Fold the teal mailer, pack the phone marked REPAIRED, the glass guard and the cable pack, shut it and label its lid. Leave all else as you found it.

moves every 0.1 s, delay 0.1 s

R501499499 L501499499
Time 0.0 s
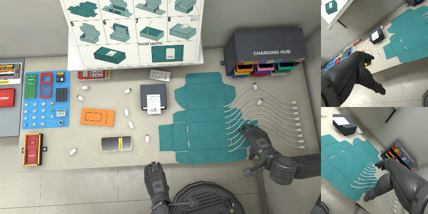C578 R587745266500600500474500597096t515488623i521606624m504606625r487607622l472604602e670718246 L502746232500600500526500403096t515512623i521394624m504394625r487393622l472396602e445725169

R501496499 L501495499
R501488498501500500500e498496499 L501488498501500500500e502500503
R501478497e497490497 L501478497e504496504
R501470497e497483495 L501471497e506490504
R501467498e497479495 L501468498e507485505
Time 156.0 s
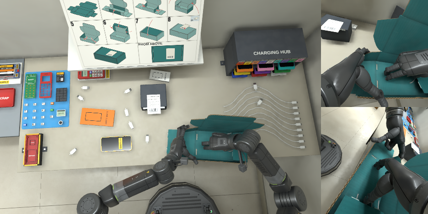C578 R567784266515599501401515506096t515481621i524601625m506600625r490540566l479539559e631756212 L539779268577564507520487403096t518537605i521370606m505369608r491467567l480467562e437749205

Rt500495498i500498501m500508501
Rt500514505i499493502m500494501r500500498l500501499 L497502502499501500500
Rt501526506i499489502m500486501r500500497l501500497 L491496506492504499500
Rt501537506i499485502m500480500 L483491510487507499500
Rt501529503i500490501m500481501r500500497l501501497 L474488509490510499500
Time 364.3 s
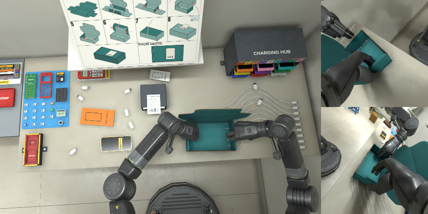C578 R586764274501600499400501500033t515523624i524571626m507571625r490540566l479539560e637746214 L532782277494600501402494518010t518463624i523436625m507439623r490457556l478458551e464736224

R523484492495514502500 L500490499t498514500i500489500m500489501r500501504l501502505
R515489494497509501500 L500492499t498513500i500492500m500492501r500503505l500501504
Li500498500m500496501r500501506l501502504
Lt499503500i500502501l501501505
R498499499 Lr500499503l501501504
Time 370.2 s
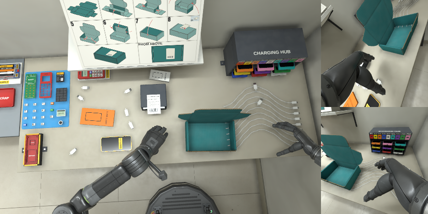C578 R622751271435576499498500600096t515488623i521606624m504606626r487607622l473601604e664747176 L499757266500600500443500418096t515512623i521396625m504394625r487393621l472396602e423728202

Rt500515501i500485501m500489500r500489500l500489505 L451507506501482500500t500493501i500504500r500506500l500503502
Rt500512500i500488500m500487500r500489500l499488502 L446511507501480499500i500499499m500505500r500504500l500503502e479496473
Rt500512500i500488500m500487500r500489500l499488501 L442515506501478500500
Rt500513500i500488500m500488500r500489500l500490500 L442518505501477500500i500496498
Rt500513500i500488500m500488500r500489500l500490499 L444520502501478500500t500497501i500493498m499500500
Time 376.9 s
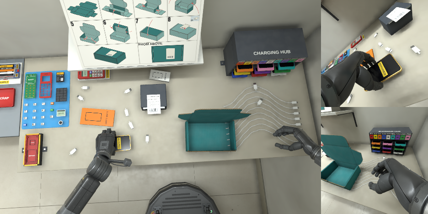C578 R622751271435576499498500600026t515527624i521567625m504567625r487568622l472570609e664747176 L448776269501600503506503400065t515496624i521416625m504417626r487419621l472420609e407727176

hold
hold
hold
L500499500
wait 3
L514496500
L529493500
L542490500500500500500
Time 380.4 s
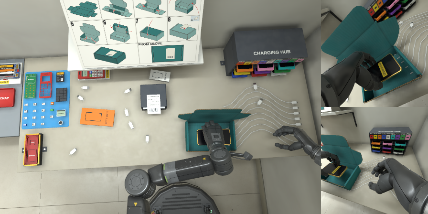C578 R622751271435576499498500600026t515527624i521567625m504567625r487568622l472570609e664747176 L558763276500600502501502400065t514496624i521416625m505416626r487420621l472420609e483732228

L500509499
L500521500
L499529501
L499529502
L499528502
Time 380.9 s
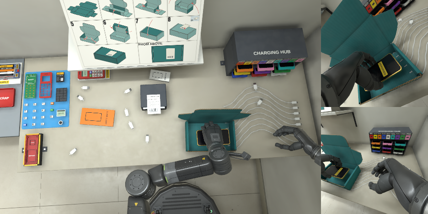C578 R622751271435576499498500600026t515527624i521567625m504567625r487568622l472570609e664747176 L559770276500600502501502400064t515496624i521416626m505416626r487421621l472420609e483735227

L499527501
L499517501
hold
L499499499
L499499499t501479496i500513498m500510499r500503500l500503500
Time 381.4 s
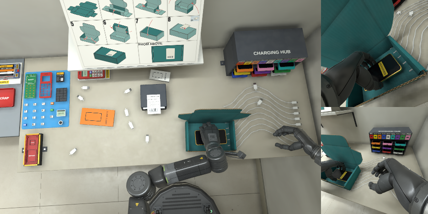C578 R622751271435576499498500600026t515527624i521567625m504567625r487568622l472570609e664747176 L559781277500600502501502400048t516485624i521424625m505421625r487421621l472420609e483741225

Lt500486497i500512498m499510499l500509500
Lt498507502i500499501m499500501l500502500
Lt498517504i500488502m500493502r500499500l501497500
Lt499524503i500481502m500486502r500493500l501489500
Lt500521501i500481501m500484501r500487500l500486499
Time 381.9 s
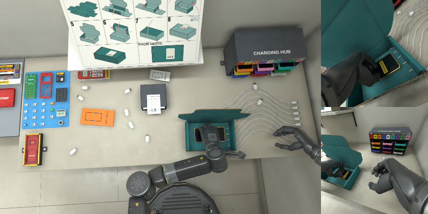C578 R622751271435576499498500600026t515527624i521567625m504567625r487568622l472570609e664747176 L559781277500600502501502400029t515474624i521431625m504428625r487424621l472424609e483741225

Lt500519500i500482500m500483500r500484500l500485498
Li500487500r500488500
hold
Lt500503500l500498499
Lm500499500
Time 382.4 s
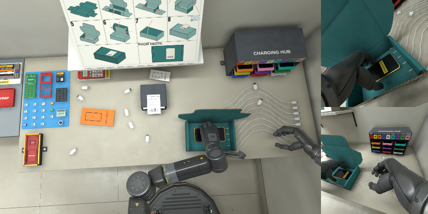C578 R622751271435576499498500600026t515527624i521567625m504567625r487568622l472570609e664747176 L559781277500600502501502400077t515499625i521407626m504407625r487406621l472406607e483741225

hold
hold
L499497499l500501501
L499493499
L499486499l500501500
L499477498l500499500e500487505
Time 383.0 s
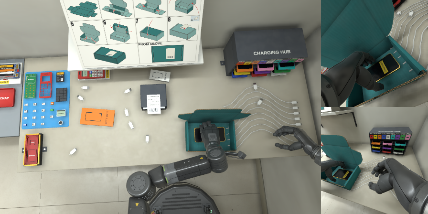C578 R622751271435576499498500600026t515527624i521567625m504567625r487568622l472570609e664747176 L559780277500600502501502400079t515500625i521406626m504406625r487406621l472405607e483740225

L499471497e501484506
L499466496e501482506
L499470496
L500481498
hold
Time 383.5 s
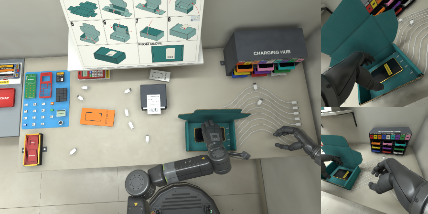C578 R622751271435576499498500600026t515527624i521567625m504567625r487568622l472570609e664747176 L558767276500600502501502400079t515500625i521406626m504406625r487406621l472404607e483734227

L499498499
hold
L498498499t500502500i500498500m500498500r500497500l500498499
L487499498t500508500i500492500m500492500r500492500l500494497
L471499496i500495501m500491500l500494497
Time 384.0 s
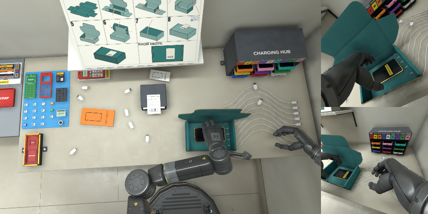C578 R622751271435576499498500600026t515527624i521567625m504567625r487568622l472570609e664747176 L558766276500600502501502400081t515502625i521405626m504405626r487404621l472403606e483733228

L456500495i500495500r500494500
L449499496t500502500
L445500497e450502490
L443499498500501500500e448500487
L440500500i500498499e447499483
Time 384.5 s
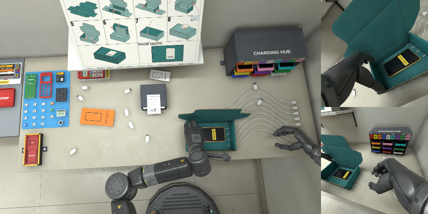C578 R622751271435576499498500600026t515527624i521567625m504567625r487568622l472570609e664747176 L537766275501600503501503400095t515509624i521400626m504397626r487397622l472398604e465736225

L438500502500502500500e448499479
L436501505e449497476
L435501509500502500500
L435502514500502500500
L434503518500502500500
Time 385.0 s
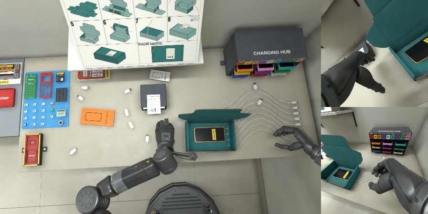C578 R622751271435576499498500600026t515527624i521567625m504567625r487568622l472570609e664747176 L507767277501600503498503400094t515509624i521402627m504397626r487397622l472398604e440735214

L433504521
L434504523500501500500
L434504523500502500500e476491480
L434505522500502500500e479490481
L435504520
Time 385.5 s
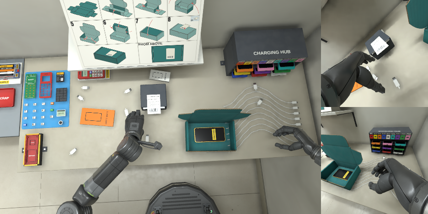C578 R622751271435576499498500600026t515527624i521567625m504567625r487568622l472570609e664747176 L476769287501600502494502400094t515509624i521402627m504397626r487397622l472398604e425732202

L437503518501501500500
L438504516501502500500
L441503515
L445503514500501500500
L447503514500501500500
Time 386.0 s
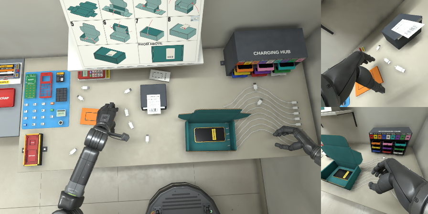C578 R622751271435576499498500600026t515527624i521567625m504567625r487568622l472570609e664747176 L447771296501600502492502400094t515509624i521402627m504397626r487397622l472398604e419729196

L451503513
L456502511
L469501507
L485500503
hold
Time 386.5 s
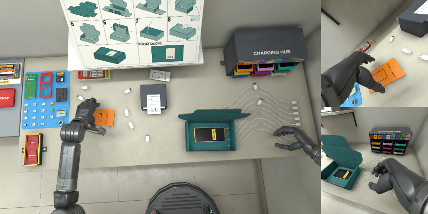C578 R622751271435576499498500600026t515527624i521567625m504567625r487568622l472570609e664747176 L426773301501600502491502400094t515509624i521402627m504397625r487397622l472398604e420729198

hold
hold
L499509500
L498520501
L498527501e504508501
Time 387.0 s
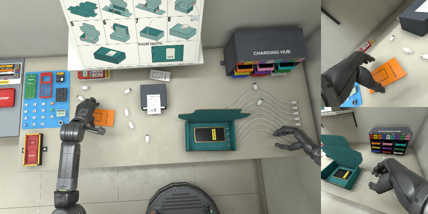C578 R622751271435576499498500600026t515527624i521567625m504567625r487568622l472570609e664747176 L426775301501600502491502400094t515509624i521402627m504397625r487397622l472398604e421729199

L499526500e503507501
L499520499
L500515499
L500510499
L500509499
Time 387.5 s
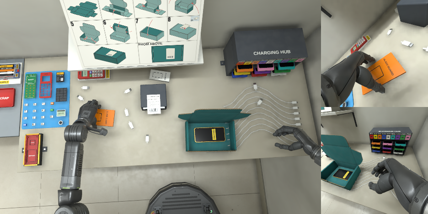C578 R622751271435576499498500600026t515527624i521567625m504567625r487568622l472570609e664747176 L426786302501600502491502400094t515509624i521402627m504397625r487397622l472398604e423733199

L500506499
hold
hold
Li500495499
Li500494498
Lt500493501i500499499m500505500r500505500l500502501
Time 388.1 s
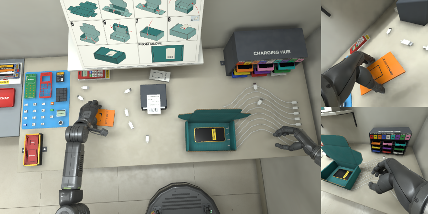C578 R622751271435576499498500600026t515527624i521567625m504567625r487568622l472570609e664747176 L426787302501600503491503400095t515509624i521401626m504397625r487397622l472398604e423733199

Li500504500
Li500506500r500505500
Lt500493501i500505500m500506501r500505500
Lt500493501i500504500r500505500
Li500505500m500506501r500505500
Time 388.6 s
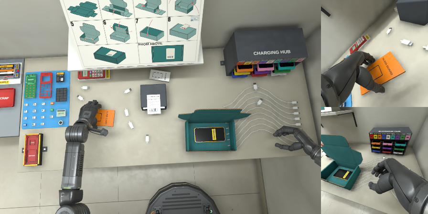C578 R622751271435576499498500600026t515527624i521567625m504567625r487568622l472570609e664747176 L426787302501600502491503400091t515508624i521404625m504400625r487403621l472400605e423733199

Lt501493501i500505500m500505500r500505500
Li500504500m500505500r500505500
Li500505500m500505500r500505500
Lt501493500i500505500m500505500r500505500l500497498
Lm500505500r500505500
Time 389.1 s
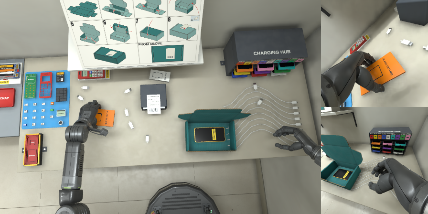C578 R622751271435576499498500600026t515527624i521567625m504567625r487568622l472570609e664747176 L426787302501600502491502400083t515505624i521411625m504405625r487411621l472400605e423733200

Lt500498500i500499500m500505500r500505500l500496498
Lm500505500r500501500
Lt500499501m500505501
Lm500505501
Lm500505501
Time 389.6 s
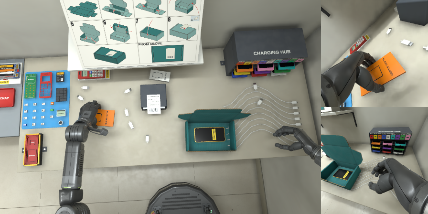C578 R622751271435576499498500600026t515527624i521567625m504567625r487568622l472570609e664747176 L426787302501600502491502400080t515505624i521411625m504410625r487414621l472396602e423733200

Lm500505500
Lt500498500m500505500
Lt500499500m500505500
Lt500495501i500502500m500501500
L499504498t501488502i500505500m500502500r500501500
Lt501482502i500508500m500504500r500502500
Lt501481502l500501500
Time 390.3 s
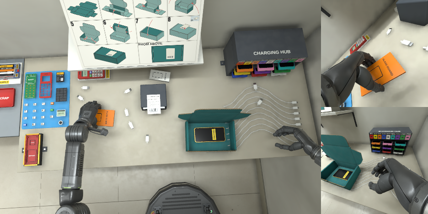C578 R622751271435576499498500600026t515527624i521567625m504567625r487568622l472570609e664747176 L426787302501600502491503400077t515505624i521413625m504412625r487414621l472396602e423733200

Li500508500m500505499r500503500
Lm500505499
Ll500499500
Lt500482501l501517507
Ll500501501
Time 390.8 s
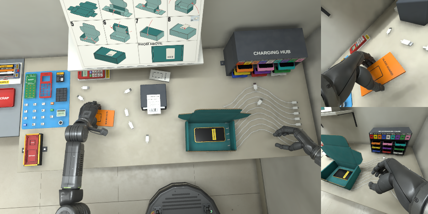C578 R622751271435576499498500600026t515527624i521567625m504567625r487568622l472570609e664747176 L426787302501600502491502400075t515503625i521414625m504414625r487415621l472396602e423733200

L500499499
L500494499l500507502
L500487500i500508500l500499500
L499480500
L500475499t499483501m500505500r501503500l501506502
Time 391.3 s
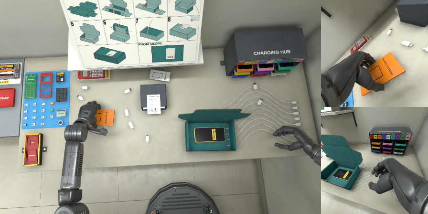C578 R622751271435576499498500600026t515527624i521567625m504567625r487568622l472570609e664747176 L426784302501600502491502400074t515502625i521413625m504413625r487414622l472404607e422733199

L499474498l501501501
L499481499l500502501
Lr500503500l499500500
hold
Ll500501500
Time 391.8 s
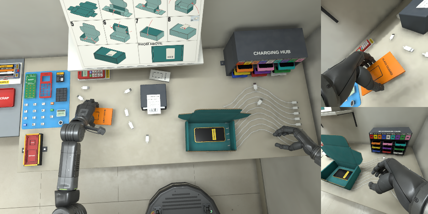C578 R622751271435576499498500600026t515527624i521567625m504567625r487568622l472570609e664747176 L426776302501600502491502400074t515502625i521413625m504413625r488415622l472408608e421729199

Ll500502501
L508498496
L521497490
L533496484
L540495481
L544495480
